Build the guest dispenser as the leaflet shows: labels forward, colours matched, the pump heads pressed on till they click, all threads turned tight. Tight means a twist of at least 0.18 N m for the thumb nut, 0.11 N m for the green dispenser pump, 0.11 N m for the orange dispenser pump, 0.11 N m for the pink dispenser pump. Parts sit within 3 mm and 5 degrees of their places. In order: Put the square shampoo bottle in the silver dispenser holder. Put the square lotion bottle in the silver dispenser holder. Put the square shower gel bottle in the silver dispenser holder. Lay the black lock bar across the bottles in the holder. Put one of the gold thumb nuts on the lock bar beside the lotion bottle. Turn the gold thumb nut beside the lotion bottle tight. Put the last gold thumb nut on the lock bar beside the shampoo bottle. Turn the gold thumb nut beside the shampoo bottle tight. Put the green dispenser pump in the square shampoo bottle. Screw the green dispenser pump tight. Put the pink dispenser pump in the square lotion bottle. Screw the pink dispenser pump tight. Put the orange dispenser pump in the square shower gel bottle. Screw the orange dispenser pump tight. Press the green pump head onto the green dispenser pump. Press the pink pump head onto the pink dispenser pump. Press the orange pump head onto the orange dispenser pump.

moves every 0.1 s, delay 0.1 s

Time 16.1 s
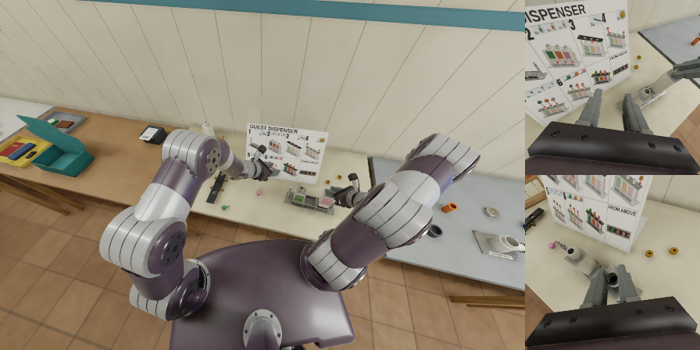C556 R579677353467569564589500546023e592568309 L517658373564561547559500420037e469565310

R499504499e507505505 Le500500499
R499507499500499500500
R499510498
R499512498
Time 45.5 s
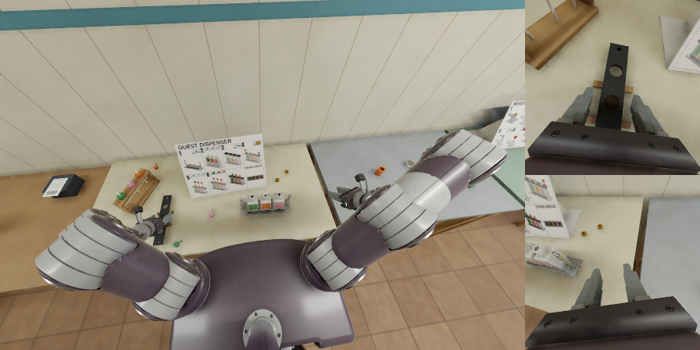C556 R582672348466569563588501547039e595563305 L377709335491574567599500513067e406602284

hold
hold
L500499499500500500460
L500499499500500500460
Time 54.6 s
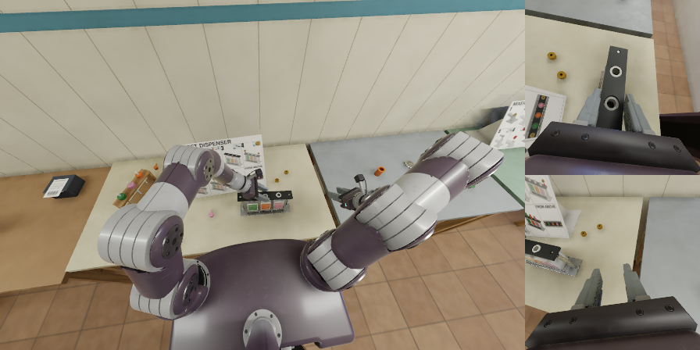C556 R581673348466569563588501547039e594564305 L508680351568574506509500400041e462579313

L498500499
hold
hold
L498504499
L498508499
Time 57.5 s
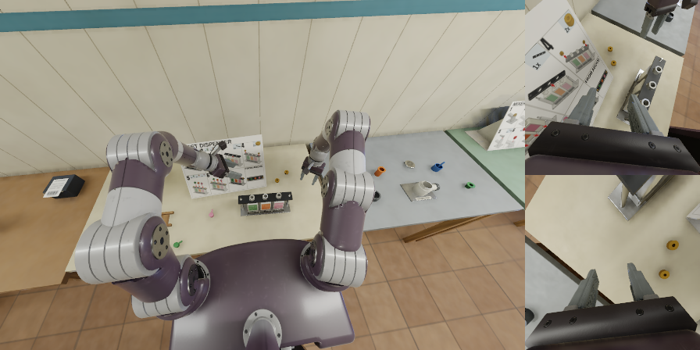C556 R560690374494599486409500541052e558576341 L474659370561574529542500409056e445564308

R486508518501460500500
R486508519501461500500
R486509519502461500500
R486509519503461500500
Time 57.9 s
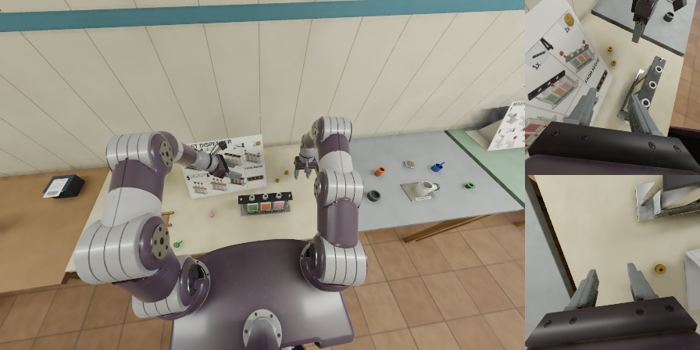C556 R554695383502599486401499483052e551583345 L474659370561574529542500409056e445564308

R486508520503461501500
R485508520503461501500
R485509520503461502500
R485509520503461503500
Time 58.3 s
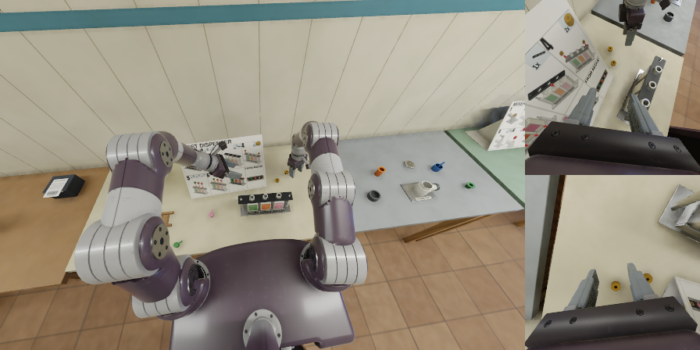C556 R547699393507600492432499426052e545592348 L474659370561574529542500409056e445564308

R485508520503461504500
R485508519503461504500
R485508518502462504500
R487507515502469504500
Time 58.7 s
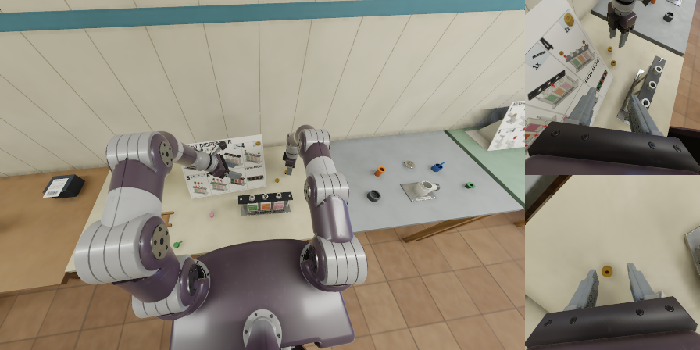C556 R541703401503600498484498401052e542600350 L474659370561574529542500409056e445564308

R490505511501477503500
R495502506501487502500
hold
hold
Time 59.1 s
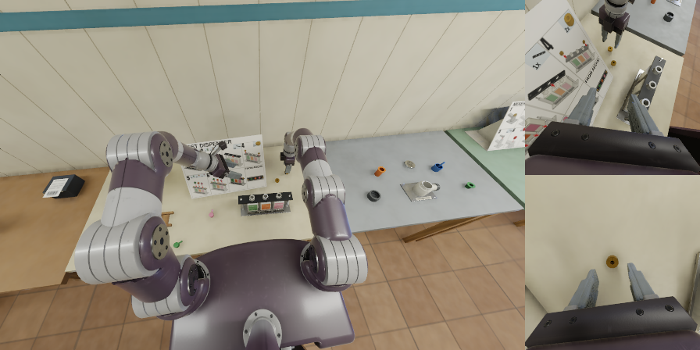C556 R538705404500600499506499400052e542604350 L474659370561574529542500409056e445564308

hold
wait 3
R501499499
hold
hold
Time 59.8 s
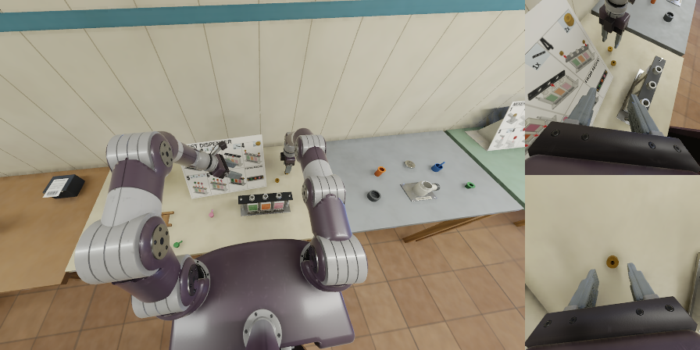C556 R538705405500600499506499400052e542604350 L474659370561574529542500409056e445564308

hold
R501509498
R501518498499500499500
R501521499
R501519499
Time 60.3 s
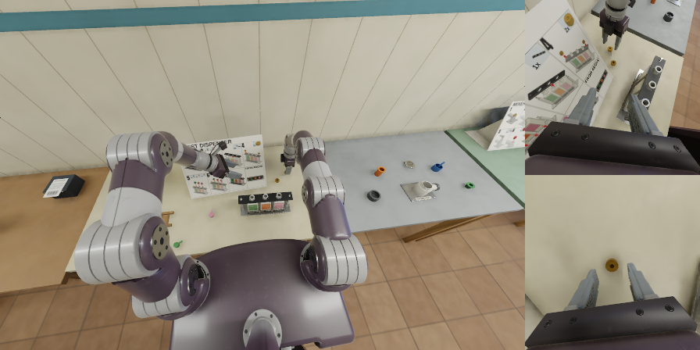C556 R539710405501600498506498400052e542611350 L474659370561574529542500409056e445564308

R501516499
R500512499
R500506499
hold
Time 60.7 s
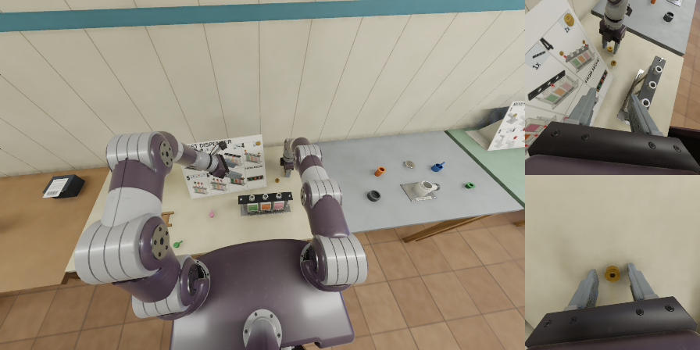C556 R539717404501600498506498400052e542617350 L474659370561574529542500409056e445564308

hold
R500498499500500500460
R500499499500500500460
R500499498500500500466
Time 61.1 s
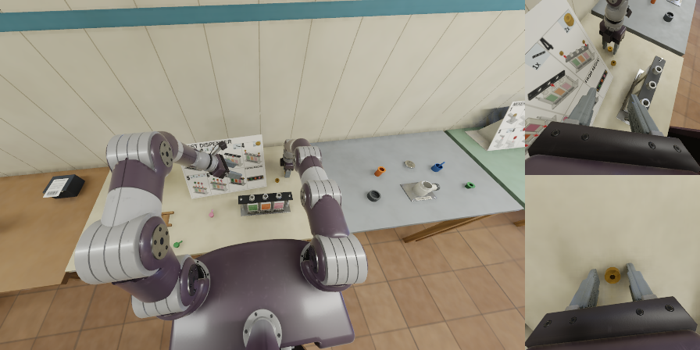C556 R539717405501600498506498400025e542617350 L474659370561574529542500409056e445564308

R500499498
R500498499
R500492499
R500485499
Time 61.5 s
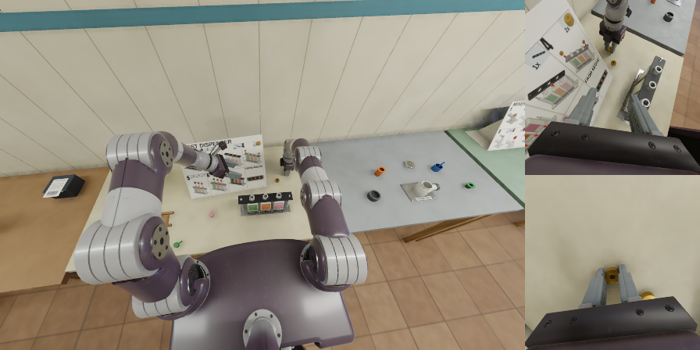C556 R539717404501600498506498400025e542617350 L474659370561574529542500409056e445564308

R500481498 L500499498
R500481498
R500488498
hold
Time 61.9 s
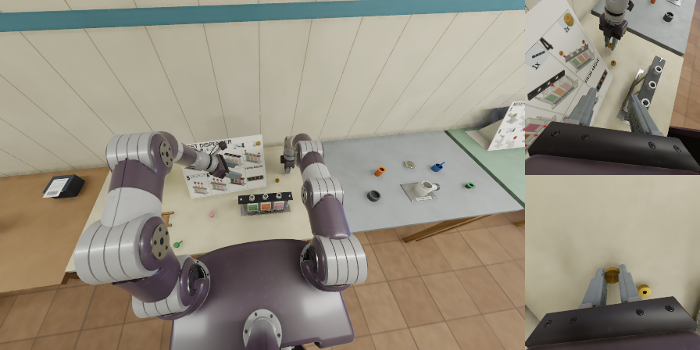C556 R539710405501600499506499400025e542609350 L474659370561574529542500409056e445564308

hold
R500499499
R500497498
R499488494501497500500
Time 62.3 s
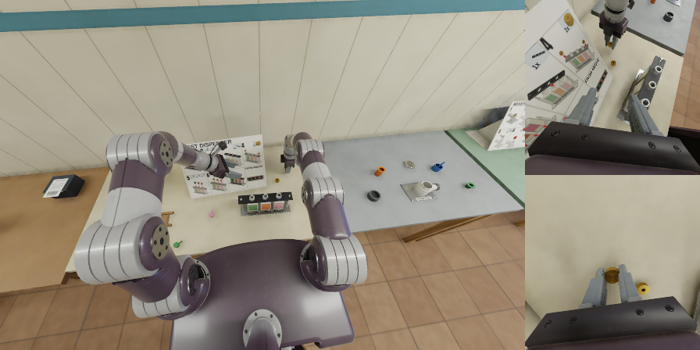C556 R539710404501600498506498400025e542609350 L474659370561574529542500409056e445564308

R499478488500492500500
R498467482500488500500
R498460477499485500500
R498456474499482500500
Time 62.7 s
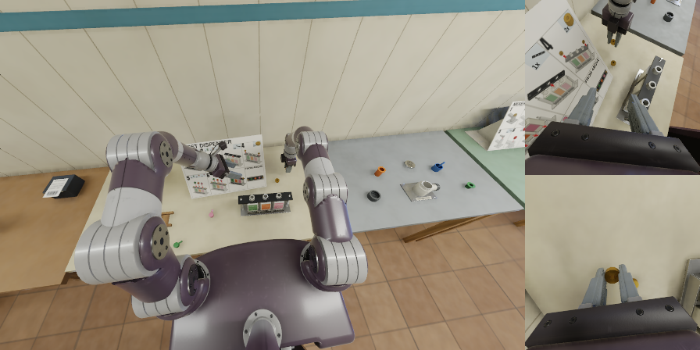C556 R539702400501600499516499401025e542597349 L474659370561574528542500409056e445564308

R498457472499480500500
R497461467499476500500
R497467461499472500500
R497478456499468500500
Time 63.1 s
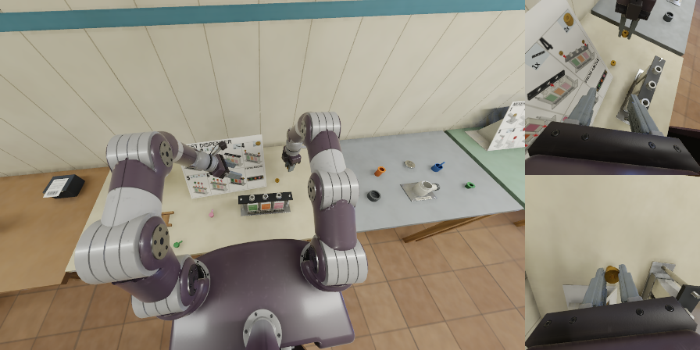C556 R538683387501600500549500413025e541571339 L474659370561574528542500409056e445564308

R496489452498466500500
R496496450498465500500
R496498451499464500500
R496499452499465500500
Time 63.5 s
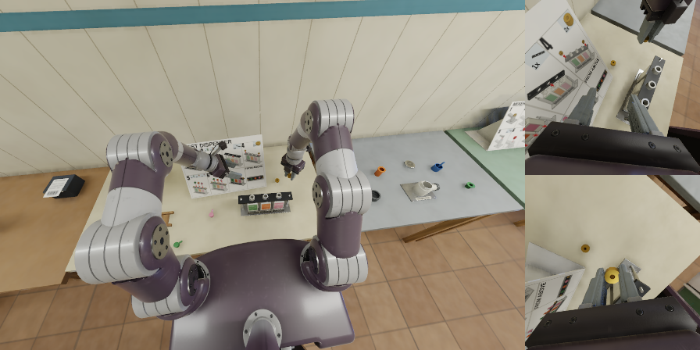C556 R536679367501600499584499446025e540560331 L474659370561574528542500409056e445564308

R496500455499467500500
R498505466499476500500
R499510480499486500500
R499508491
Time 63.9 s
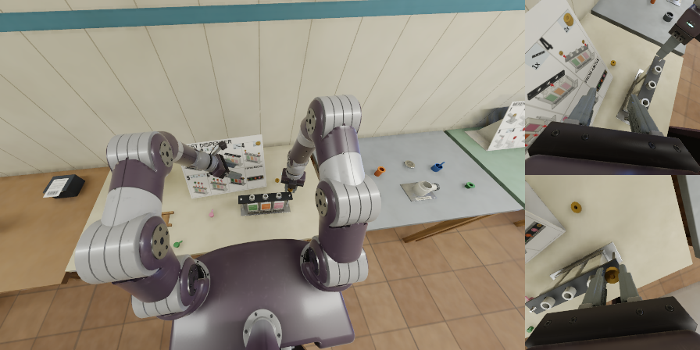C556 R535680352501600499599499485025e538558328 L474659370561574529542500409056e446564309

R500503497
R500500499500500501500
R500499499
hold
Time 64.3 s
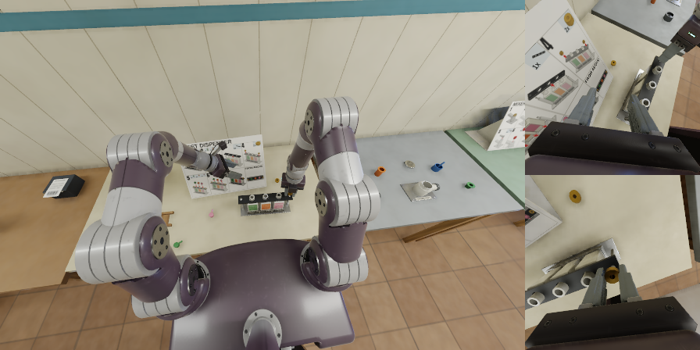C556 R535682350500600498599500487025e539558328 L474659370561574529542500409056e445564308

hold
R500500499
R501502499
R501503499
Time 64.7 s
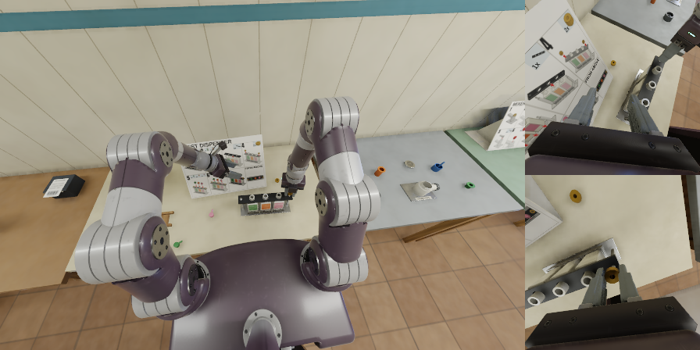C556 R535682350500600498599500487025e539559328 L474659370561574529542500409056e445564309

R501503499501500500500
R500504499
R500504498
R500505499
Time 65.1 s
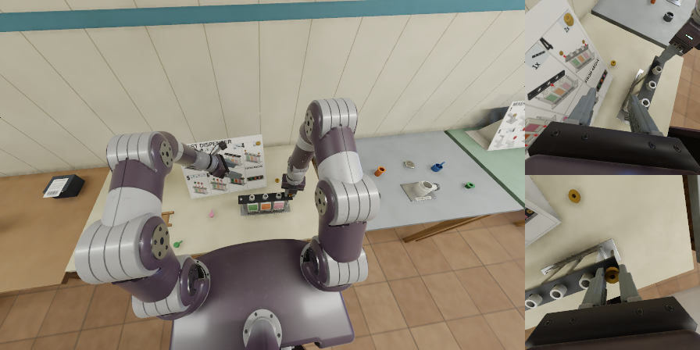C556 R535684350500600499599500487025e538560329 L474659370561574529542500409056e445564309

R499505499
R499502499
hold
hold
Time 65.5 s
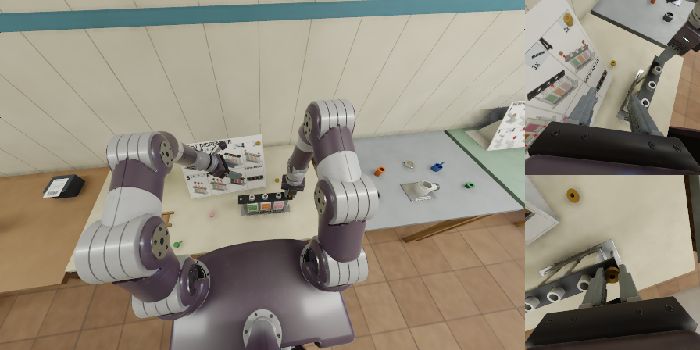C556 R535685351500600499599500487024e538561330 L474659370561574529542500409056e445564309

R499502499500525500500
R499502499500549500500
R499502499500560500500
R499502499500561500500
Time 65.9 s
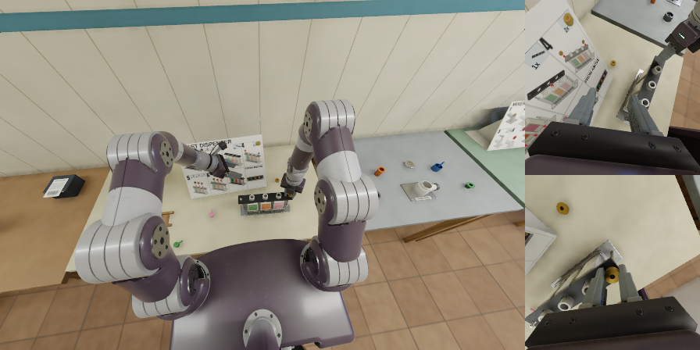C556 R535685351500600499584499445024e538561330 L474659370561574529542500409056e445564309

R499502499500561500500
R499501499500561500500
R500501498500561500500
R500501498500561500500
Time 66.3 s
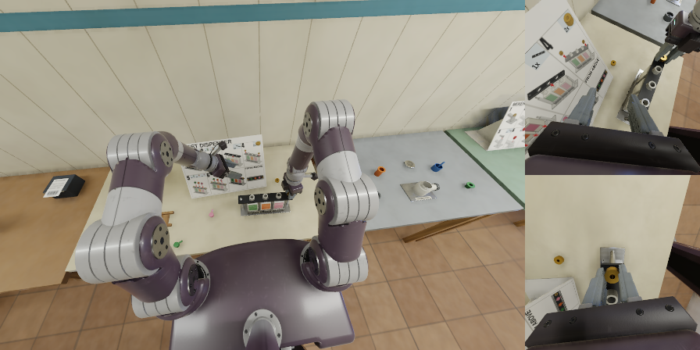C556 R535685351501600499510499400024e538561329 L474659370561574529542500409056e445564309

R500501498500561500500
R500501498500561500500
R499501498500561500500
R499501498500561500500
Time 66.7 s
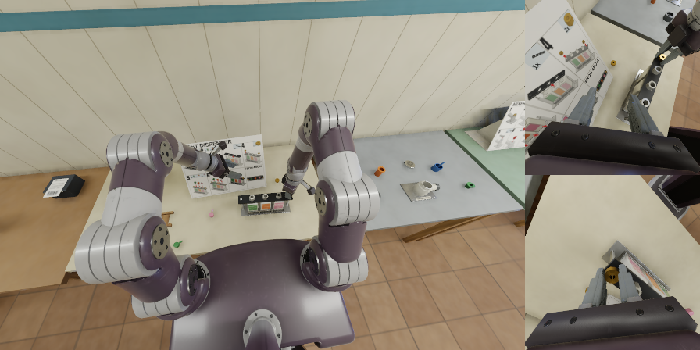C556 R536685351501600499429500430024e538561329 L474659370561574529542500409056e445564309

R499501497501561500500
R499501497501561500500
R499501497500561501500
R499501498500561501500
